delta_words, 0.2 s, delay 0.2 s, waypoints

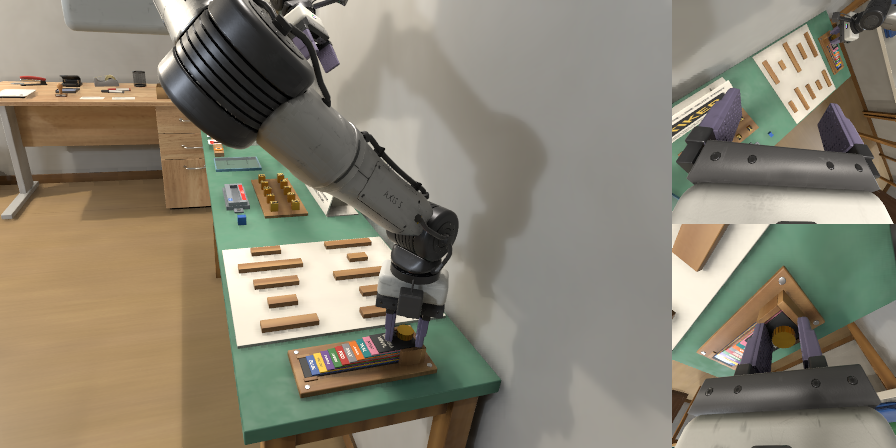R 131 428 550, 0 100 0, 97 0 -23, 34. L -29 94 1048, 45 74 -50, -44 -30 -84, 94. Base. Camera 465, 3 42 91, 100 -6 0

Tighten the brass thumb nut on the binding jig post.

R up 1 ccw 28 L down 1 tipaway 0 B500500500
